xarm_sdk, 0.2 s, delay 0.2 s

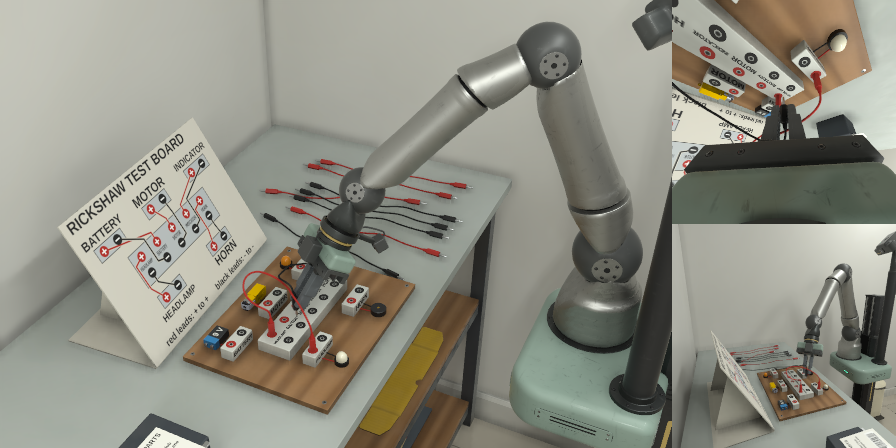R 495 279 109, 33 42 -85, -79 62 -1, 10. Camera -100 1265 1048, 39 -73 -56, -89 -46 -2
arm.set_servo_cartesian([494.6, 278.8, 109.1, -179.6, 32.3, -127.9])
arm.set_gripper_position(80)

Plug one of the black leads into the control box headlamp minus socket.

arm.set_servo_cartesian([497.2, 302.8, 81.8, -179.9, 36.1, -125.1])
arm.set_gripper_position(0)
